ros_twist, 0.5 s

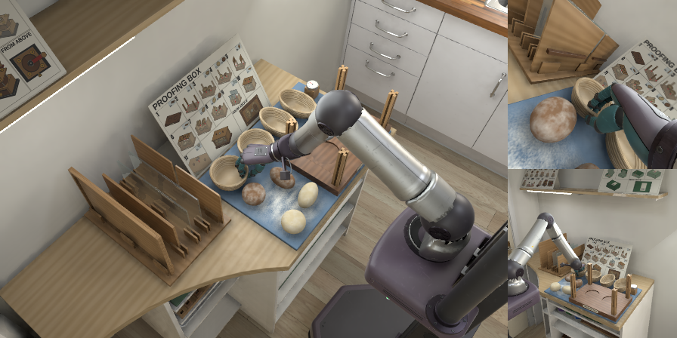R 620 77 54, 21 15 -97, 81 53 26, 1, tips 15 39 124, 24 55 125, 6 56 125, -10 40 64, -21 40 57. Base. Camera 37 675 1283, 39 -42 -82, -74 -67 -1

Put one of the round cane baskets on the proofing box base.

twist: {linear: {x: 0.012, y: -0.024, z: 0.076}, angular: {x: 0.00, y: 0.00, z: -0.02}}
gripper: {position: 0.000}
thumb: {thumb_x: 0.000, thumb_y: 0.000, thumb_z: 0.000}
index: {index_x: 0.000, index_y: 0.000, index_z: 0.000}
middle: {middle_x: 0.000, middle_y: 0.000, middle_z: 0.000}
ring: {ring_x: 0.000, ring_y: 0.000, ring_z: -0.010}
little: {little_x: 0.002, little_y: 0.003, little_z: -0.004}
cmd_vel: {linear: {x: 0.000, y: 0.000}, angular: {z: 0.000}}
